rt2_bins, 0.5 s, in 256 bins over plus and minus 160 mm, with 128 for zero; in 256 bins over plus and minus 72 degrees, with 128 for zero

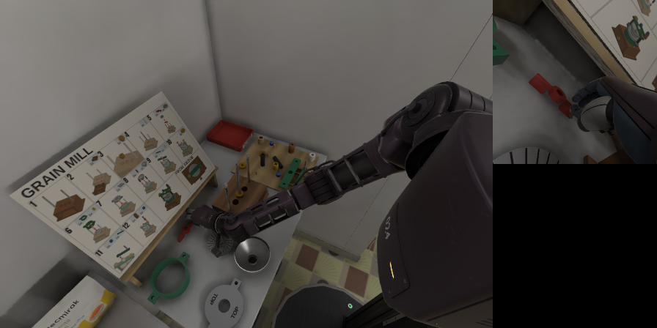R 561 -137 14, 41 -16 -90, 88 -18 44, 13, tips 17 51 96, 18 77 105, 3 77 105, -8 32 50, -18 32 45. Base. Camera 262 182 742, 22 -63 -74, -96 -29 -4

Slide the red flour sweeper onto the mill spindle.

0 128 128 123 128 128 128 239 128 129 127 128 120 128 128 121 128 128 128 128 128 128 128 128 128 128
